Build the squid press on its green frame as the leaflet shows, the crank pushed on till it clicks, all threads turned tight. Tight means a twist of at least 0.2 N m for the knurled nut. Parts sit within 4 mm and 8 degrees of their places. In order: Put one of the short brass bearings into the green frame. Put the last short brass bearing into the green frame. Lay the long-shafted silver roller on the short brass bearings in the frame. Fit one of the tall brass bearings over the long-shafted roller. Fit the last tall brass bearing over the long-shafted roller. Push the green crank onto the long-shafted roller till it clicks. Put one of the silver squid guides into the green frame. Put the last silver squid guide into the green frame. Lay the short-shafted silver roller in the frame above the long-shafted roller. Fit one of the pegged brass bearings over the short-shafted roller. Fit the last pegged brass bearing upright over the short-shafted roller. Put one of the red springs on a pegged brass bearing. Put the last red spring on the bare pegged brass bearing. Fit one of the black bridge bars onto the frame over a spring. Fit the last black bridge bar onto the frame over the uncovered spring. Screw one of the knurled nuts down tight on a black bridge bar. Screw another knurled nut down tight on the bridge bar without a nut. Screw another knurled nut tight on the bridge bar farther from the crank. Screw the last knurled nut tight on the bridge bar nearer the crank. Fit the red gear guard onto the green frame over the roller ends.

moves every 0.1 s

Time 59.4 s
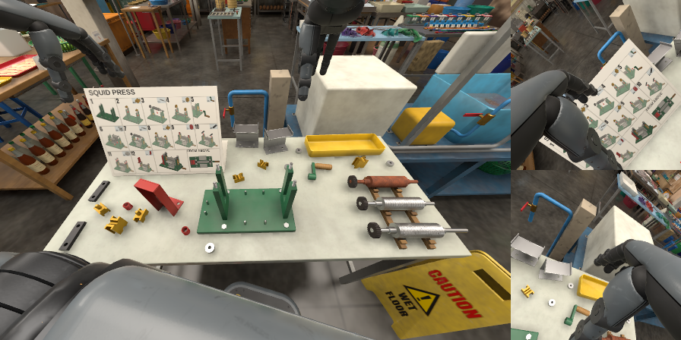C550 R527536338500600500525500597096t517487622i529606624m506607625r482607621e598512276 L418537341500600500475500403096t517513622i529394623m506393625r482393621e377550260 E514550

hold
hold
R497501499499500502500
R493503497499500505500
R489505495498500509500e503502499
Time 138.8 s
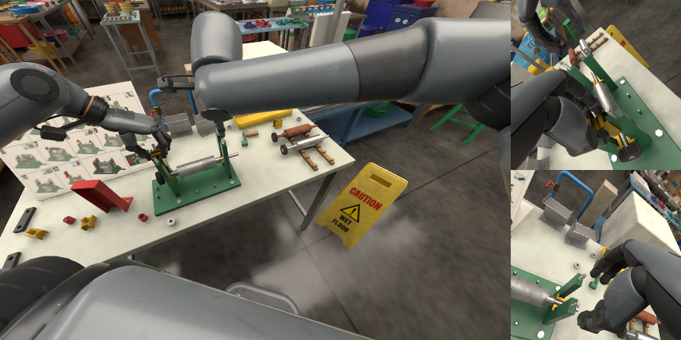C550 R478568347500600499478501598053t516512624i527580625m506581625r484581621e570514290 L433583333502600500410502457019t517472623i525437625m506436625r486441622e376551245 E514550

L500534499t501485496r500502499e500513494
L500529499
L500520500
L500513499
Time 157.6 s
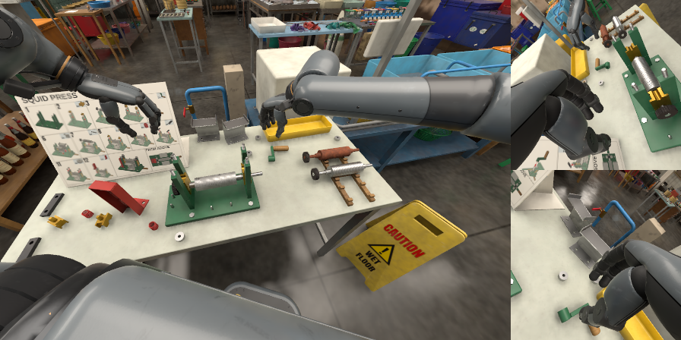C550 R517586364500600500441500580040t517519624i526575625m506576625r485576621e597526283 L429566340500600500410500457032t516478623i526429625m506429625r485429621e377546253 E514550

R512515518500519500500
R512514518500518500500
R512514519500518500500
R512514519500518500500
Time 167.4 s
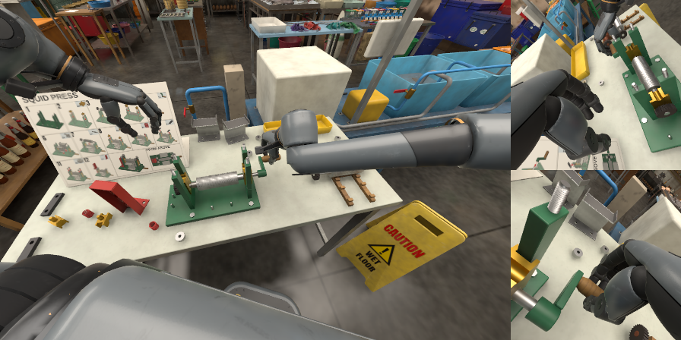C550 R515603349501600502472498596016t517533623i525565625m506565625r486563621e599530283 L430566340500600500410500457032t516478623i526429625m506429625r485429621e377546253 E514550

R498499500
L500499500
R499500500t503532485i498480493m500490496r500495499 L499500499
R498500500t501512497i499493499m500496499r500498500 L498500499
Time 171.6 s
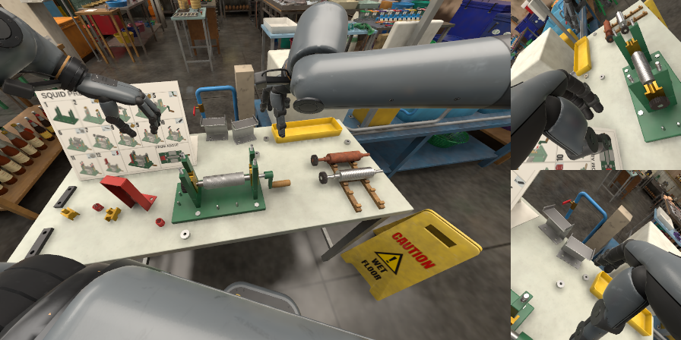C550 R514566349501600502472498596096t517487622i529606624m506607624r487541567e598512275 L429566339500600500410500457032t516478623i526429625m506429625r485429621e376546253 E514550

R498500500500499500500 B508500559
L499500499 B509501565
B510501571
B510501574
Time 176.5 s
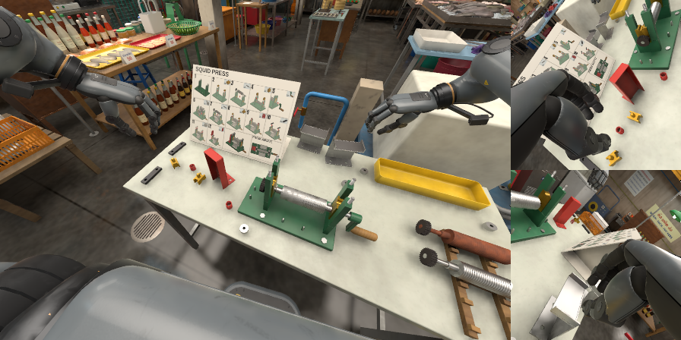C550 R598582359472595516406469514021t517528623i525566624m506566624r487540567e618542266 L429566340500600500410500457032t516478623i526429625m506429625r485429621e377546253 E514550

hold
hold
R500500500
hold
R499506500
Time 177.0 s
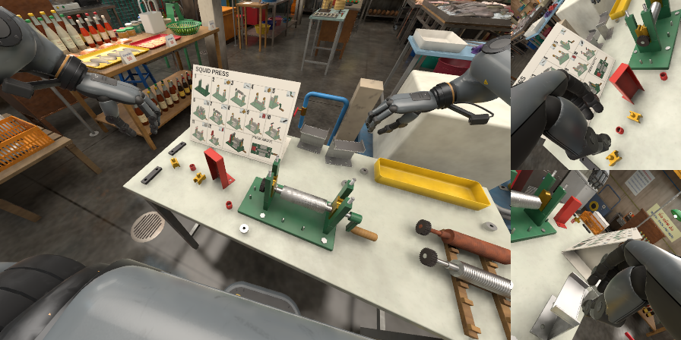C550 R598582360472595516406470514021t517528623i525566624m506566624r487540567e617542266 L429566340500600500410500457032t516478623i526429625m506429625r485429621e377546253 E514550

R499514499
R499523499501500501500
R500529499
R500529499e500510500
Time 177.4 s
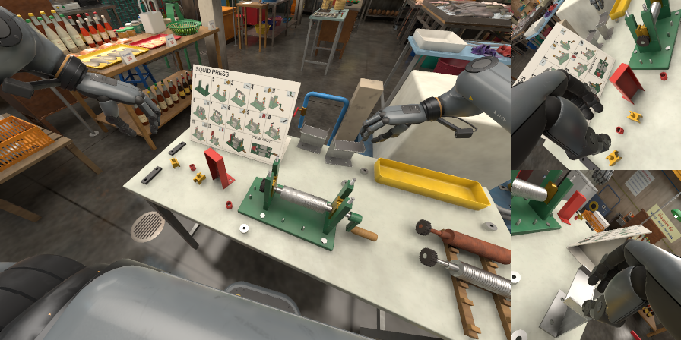C550 R597592359471594517406469514021t517528623i525566624m506566624r487540567e618546266 L429566340500600500410500457032t516478623i526429625m506429625r485429621e377546253 E514550

R500524500e500506502
R500518500
R500513500
R500508499
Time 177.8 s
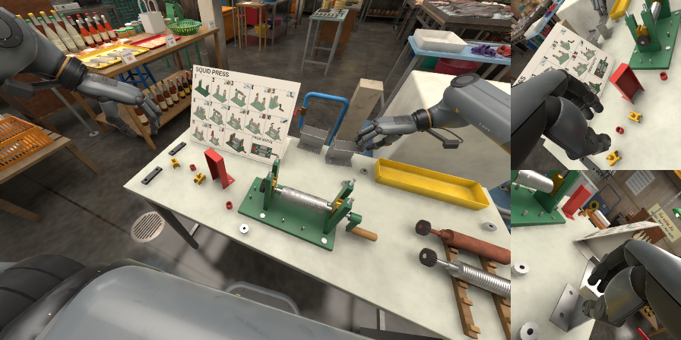C550 R597600359471594517406469514021t517528623i525566624m506566624r487540567e618549266 L429566340500600500410500457032t516478623i526429625m506429625r485429621e377546253 E514550

hold
hold
Ri500499500m500499500
Rt500504500i500496500m500495500
hold
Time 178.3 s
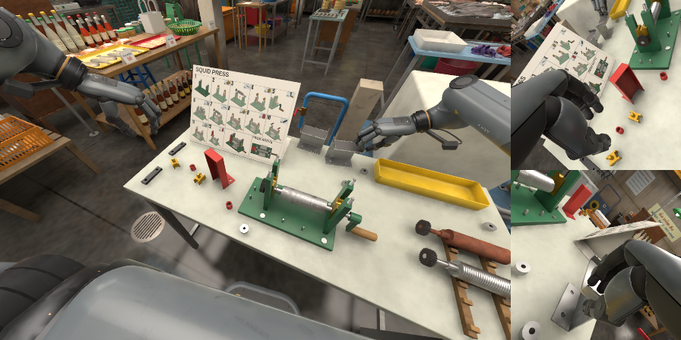C550 R597600359471594517406469514017t517530623i525564624m506563625r487540567e618549266 L429566340500600500410500457032t516478623i526429625m506429625r485429621e377546253 E514550

Ri500496500m500495500
Rt500503500i500496500m500495500
Ri500496500m500495500
Rt500503500i500496500m500495500
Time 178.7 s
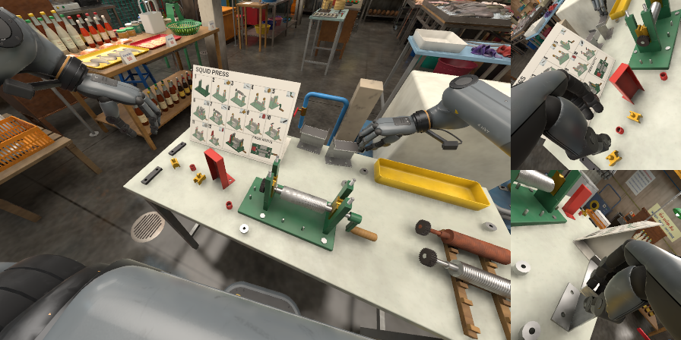C550 R597600359471594517406469514008t517533623i525559625m506557625r487540567e618549266 L429566340500600500410500457032t516478623i526429625m506429625r485429621e377546253 E514550

Rt500503500i500495500m500495500
Rt500503501i500495500m500499500
Rt500503501i500495500
Rt500504500i500496500
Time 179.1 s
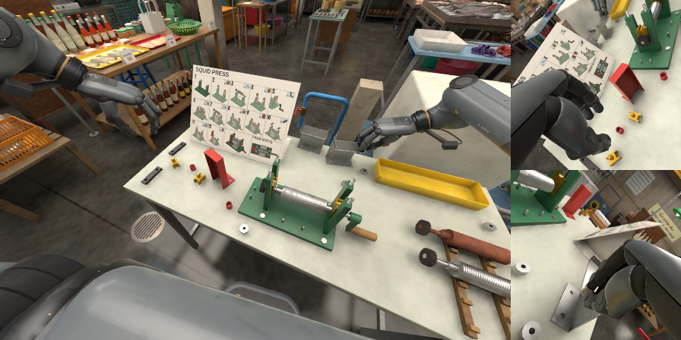C550 R597600359471594517406469514002t517536624i524554625m506555625r487540567e618549266 L429566340500600500410500457032t516478623i526429625m506429625r485429621e377546253 E514550

Rt501505498i500498499m500496499
Rt503521491i499490495m500488494r500500498
Rt505535482i499482491m500482490r500500497
Rt506539477i498479489m500480488
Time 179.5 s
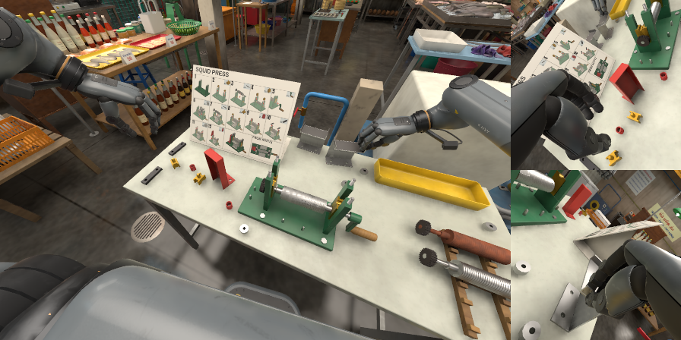C550 R597600359471594517406469514000t516539623i524553624m506553624r487540564e618549266 L429566340500600500410500457032t516478623i526429625m506429625r485429621e377546253 E514550

Rr500500497
Rt507538477i498478488m500480487r500500497
Ri498478489r500500497
R499499501r500500497
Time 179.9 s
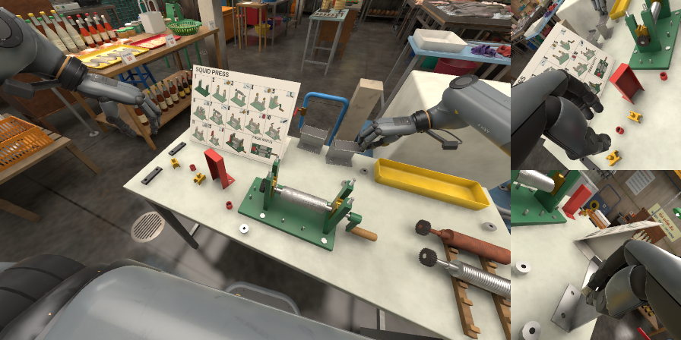C550 R597600359471594517406469514000t516540622i524553624m506553624r487540561e618549266 L429566340500600500410500457032t516478623i526429625m506429625r485429621e377546253 E514550

hold
Ri498478488r500501497
hold
hold
R500492499t507537478r500501499
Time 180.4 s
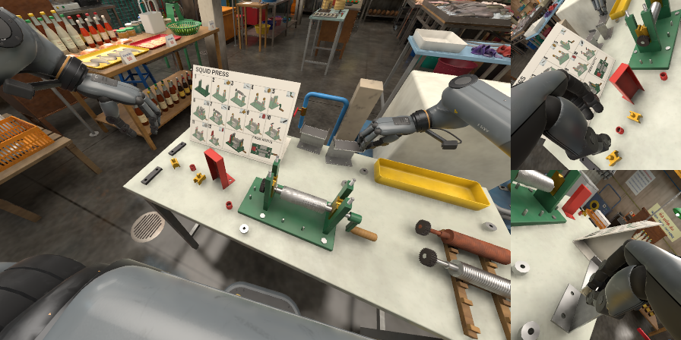C550 R597600359471594517406469514000t516540622i524553624m506553624r487541558e617549267 L429566340500600500410500457032t516478623i526429625m506429625r485429621e377546253 E514550

R500483499
R500473500
R500467500
R500472500
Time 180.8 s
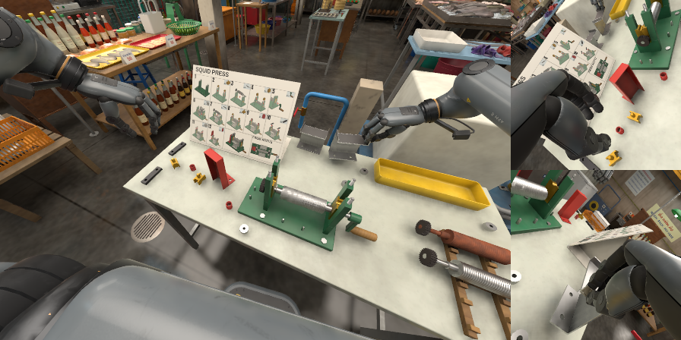C550 R597590359472594517406469514000t516540622i524553624m506553624r487542557e618546266 L429566340500600500410500457032t516478623i526429625m506429625r485429621e377546253 E514550

R499481499
R500490500
R500496500
hold
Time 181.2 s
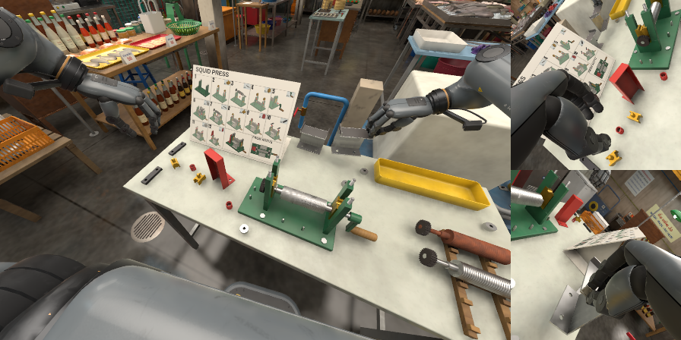C550 R597585359472594517406469514000t516540622i524553624m506553624r487542557e618544265 L429566340500600500410500457032t516478623i526429625m506429625r485429621e377546253 E514550

hold
B496500497
B485500487
B469501474
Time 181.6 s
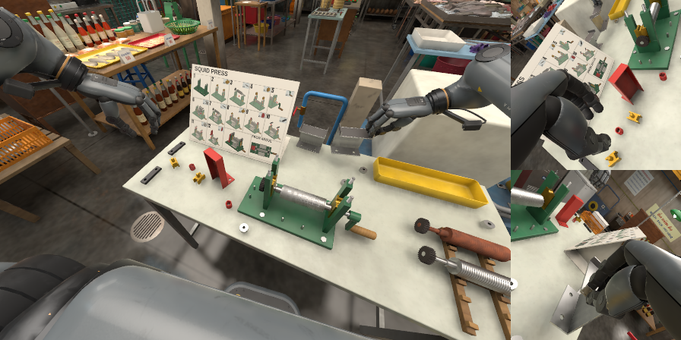C551 R597585359472594516406469514000t516540622i524553624m506553624r487542557e618544264 L429566339500600499410500457032t516478623i526429625m506429625r485429621e377546252 E514550

R501496495 B455502462
R502495493 L501496493 B447502457
B444502456
B447502459
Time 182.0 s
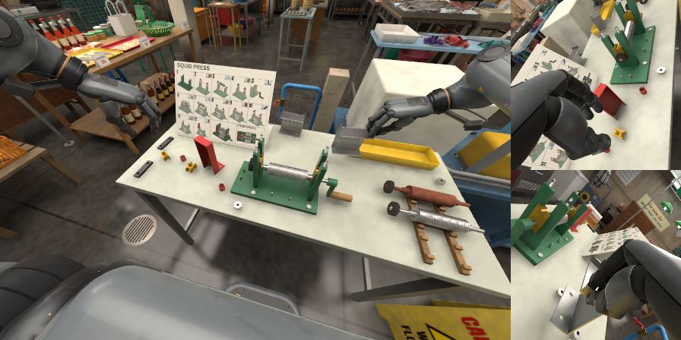C550 R597585359472594517406469514000t516540622i524553624m506553624r487542557e618544261 L429566340500600500410500457032t516478623i526429625m506429625r485429621e376546253 E514550

B457501465
R499501502 B470501477
B485500489
R499502504e499497501 L499502503
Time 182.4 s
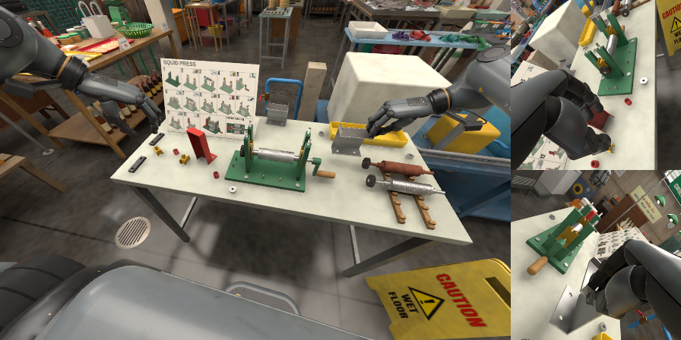C550 R597584359472594518406469514000t516540622i524553624m506553624r487542557e618544266 L429565340500600500410500457032t516478623i526429625m506429625r485429621e377546255 E514550

Re499497502
hold
hold
hold
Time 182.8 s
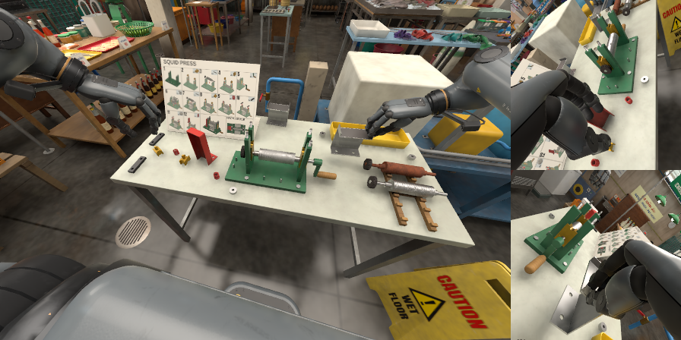C550 R597586359472594517406469514000t516540622i524553624m506553624r487542557e618544265 L429567339500600500410500457032t516478623i526429625m506429625r485429621e377546253 E514550

hold
R500499500
hold
hold
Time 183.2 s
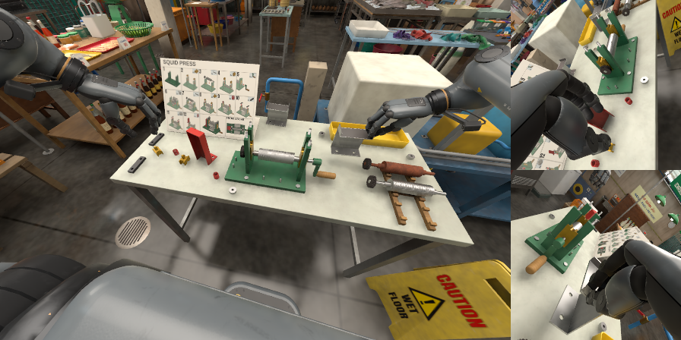C550 R597585359472594517406469514000t516540622i524553624m506553624r487542557e618544265 L429567339500600500410500457032t516478623i526429625m506429625r485429621e377546253 E514550

R500489499
R500477499
R500462500
R499453500
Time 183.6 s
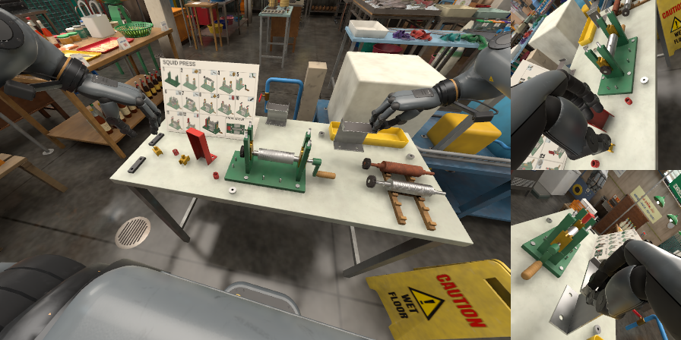C550 R597577359472594517406469514000t516540622i524553624m506553624r487542557e618541265 L429566339500600500410500457032t516478623i526429625m506429625r485429621e376546253 E514550

R498446499e495478503
R495446497e495477502
R482453492e501481493
R468464485t508537479i498477488m500479487r500501499
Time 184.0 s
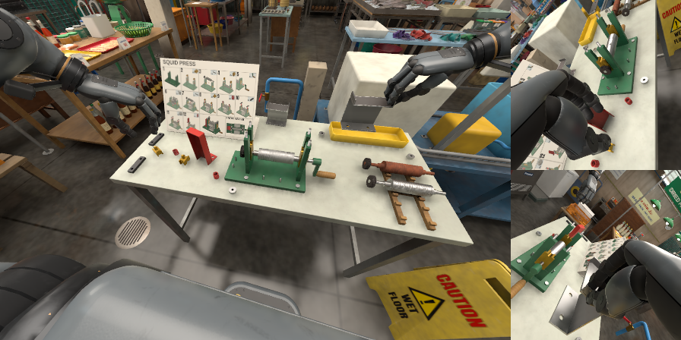C550 R594555358472594517406469514000t516540622i524553624m506553624r487542557e617532265 L429566339500600500410500457032t516478623i526429625m506429625r485429621e377546253 E514550

R458477480
R453486477
R451492476
R451494476e506491482
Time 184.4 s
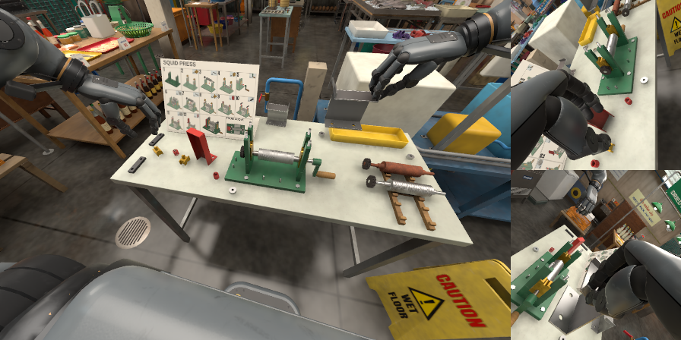C550 R574548348472595517406470514000t517540623i524553624m506552624r486543556e621529256 L429567339500600500410500457032t516478623i526429625m506429625r485429621e377546253 E514550

R450493476
R450492476
R450492476500501501500
R451493477
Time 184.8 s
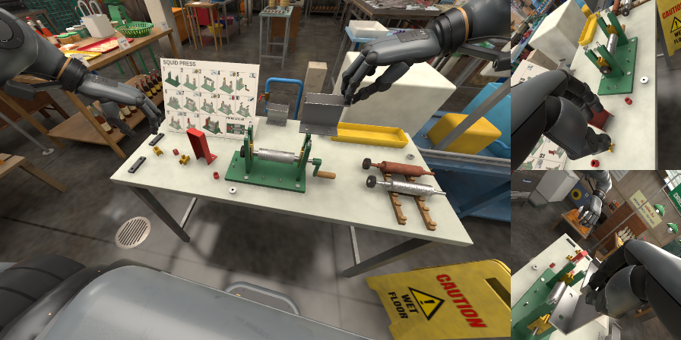C550 R552545338472595517406470515000t517540623i524553624m506552624r486543556e622526250 L429566339500600500410500457032t516478623i526429625m506429625r485429621e377546253 E514550

R451494477e498490497
R452496477e497490499
R457510479e498494500
R465527483
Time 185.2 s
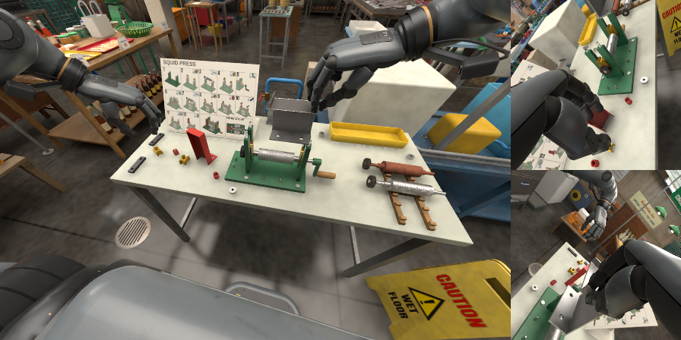C550 R534544330472595517406470515000t517540623i524553624m506552624r486543556e621522250 L429566339500600500410500457032t516478623i526429625m506429625r485429621e377546253 E514550

R480542490
R494551497
R501554500e504514500
R502554500t506536479i498476487m500479486e503512501
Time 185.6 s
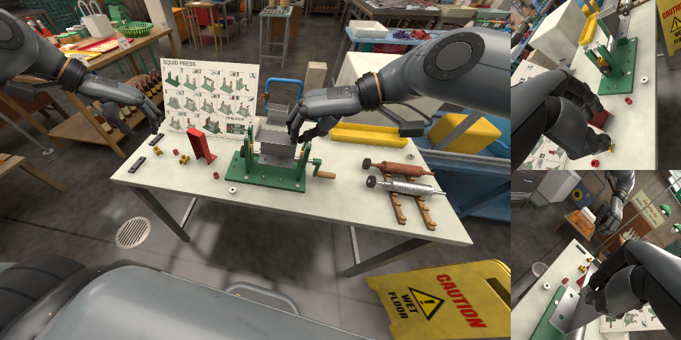C550 R527563326472595517406469515000t517540623i524553624m506552624r486543556e622527251 L429567339500600500410500457032t516478623i526429625m506429625r485429621e377546253 E514550

R500553499
R500548499
R501538500
R501524500
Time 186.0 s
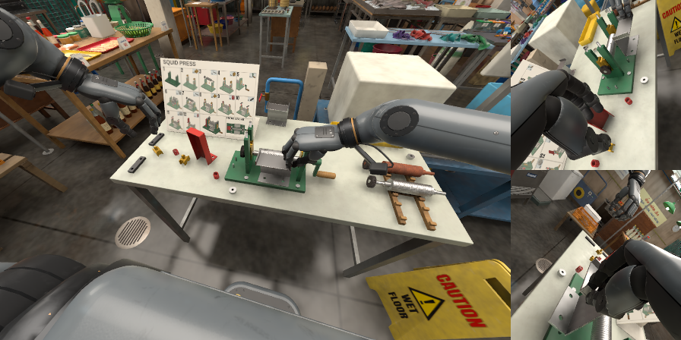C550 R527585326472594517406469515000t517540623i524553624m506552624r486543556e623533253 L429566339500600500410500457032t516478623i526429625m506429625r485429621e377546253 E514550

R500512499
hold
R500499500
hold
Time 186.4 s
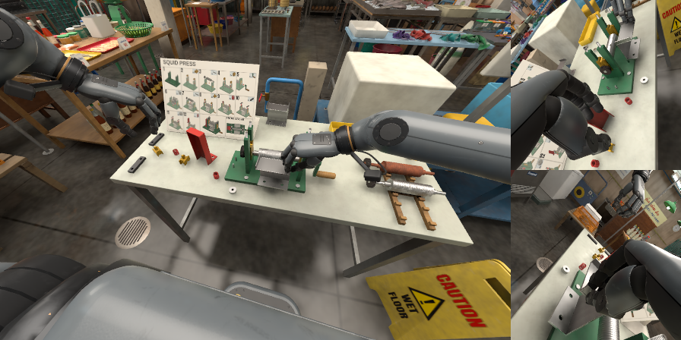C550 R527589326472594517406469515000t517540623i524553624m506552624r486543556e623534253 L429566339500600500410500457032t516478623i526429625m506429625r485429621e377546253 E514550

hold
hold
R502499508501498501500
R503500515502497503500
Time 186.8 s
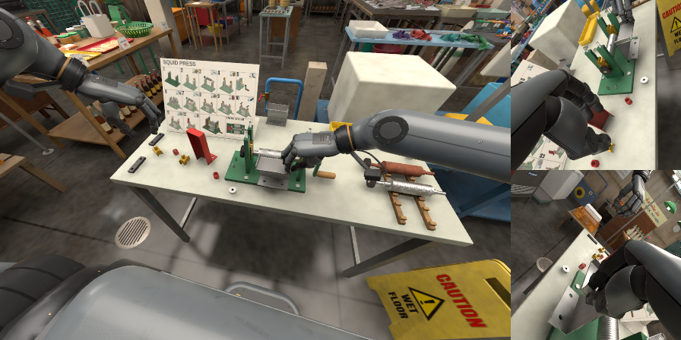C550 R527589327471594517406469514000t517540623i524553624m506552624r486543556e623535254 L429566340500600500410500457032t516478623i526429625m506429625r485429621e377546253 E514550

R504501518502496503500
R504501516502496502500e496509511
R502502509e497504507
R500503503501500501500e499501502
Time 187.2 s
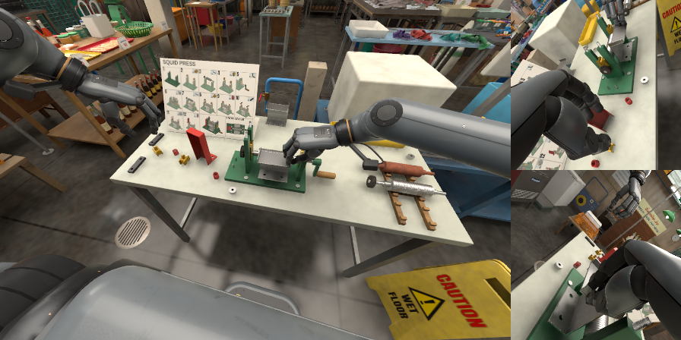C550 R528590333467593518406466508000t517540623i524553624m506552624r486543556e622539258 L429566339500600500410500457032t516478623i526429625m506429625r485429621e376546253 E514550

R500505500e501503499
R501506499e500504501
R500508499e500504501
R500509500e500505501
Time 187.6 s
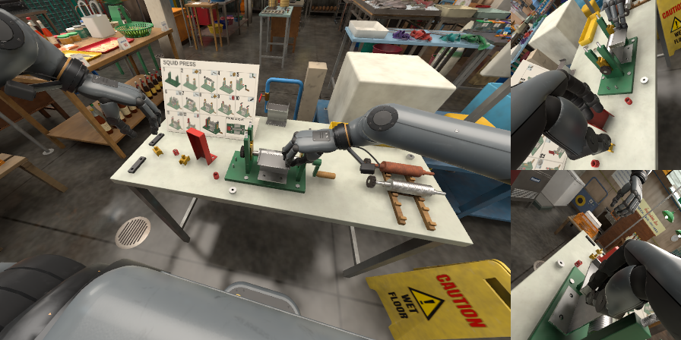C550 R528593334467593518407465509000t517540623i524553624m506552624r486543556e622541258 L429567339500600500410500457032t516478623i526429625m506429625r485429621e376546253 E514550

R500509500e500505501
R500508500e499502502
R500505499e499502502
Re500501500
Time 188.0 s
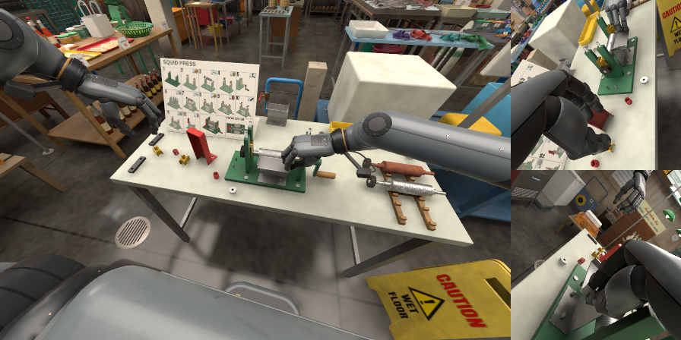C550 R528596334467593518407465509000t517540623i524553624m506552624r486543556e622542258 L429566339500600500410500457032t516478623i526429625m506429625r485429621e377546253 E514550

hold
hold
R500500500t503519492i499487494m500489493
Rt499500500i500499500m500499500
Rt500499500i500501500m500501500
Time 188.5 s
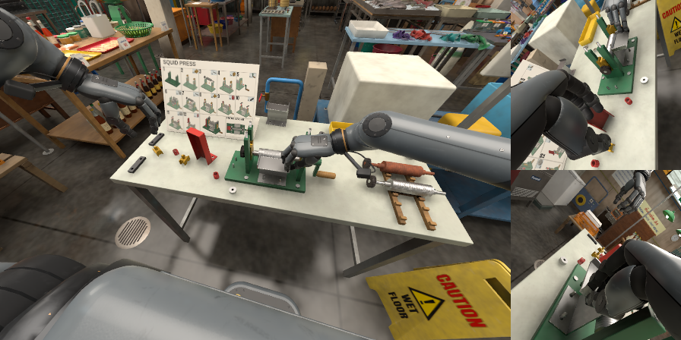C550 R528596334467593518407465509000t517538623i524554625m506553625r486543556e622542258 L429566339500600500410500457032t516478623i526429625m506429625r485429621e377546253 E514550

Rt500499500i500502500m500501500
Rt500499499i500502499m500502499
Rt500498499i500502499m500502499
Rt500492500i501509500m500510499r500498504
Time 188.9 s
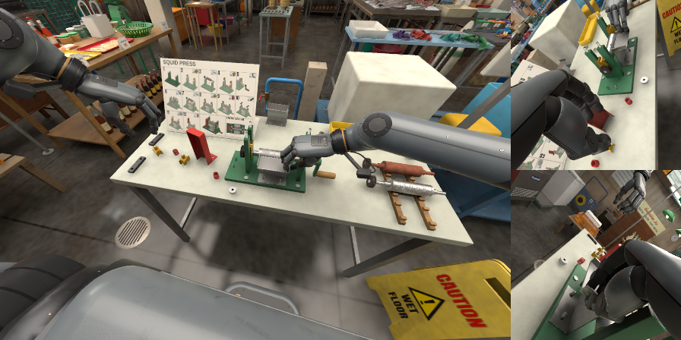C550 R528597334467593518407465509004t517536622i524557624m506556624r486543556e622542258 L429566339500600500410500457032t516478623i526429625m506429625r485429621e377546253 E514550

Rt500492501i501508500m500508500r500497506
Rt500495501i500505500r500498507
Rt500499501r500499506
R500495500r500500504
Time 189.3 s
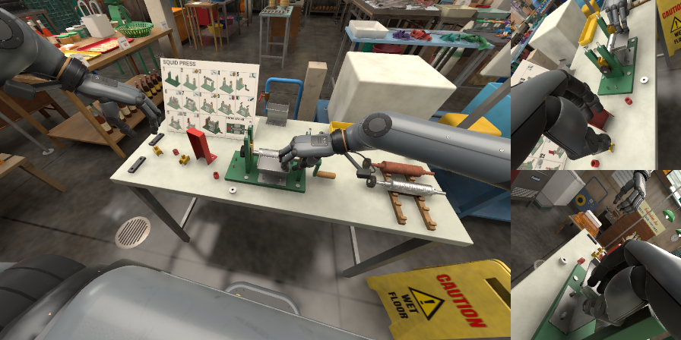C550 R528596334467593518407465509017t517529624i525564624m506563624r487540564e622542258 L429566339500600500410500457032t516478623i526429625m506429625r485429621e377546253 E514550

R500485500r500500503
R500472500
R500460500
R500453500e499480496
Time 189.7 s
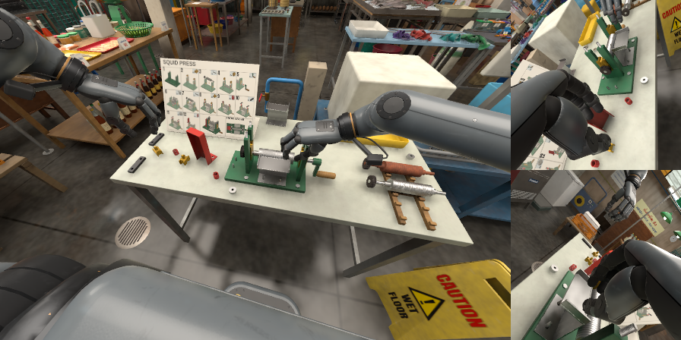C550 R528583334467593518407465509017t517530624i525564624m506563624r487540566e622538257 L429566339500600500410500457032t516478623i526429625m506429625r485429621e377546253 E514550

R500453500
R500459500
R500471500
R500482500
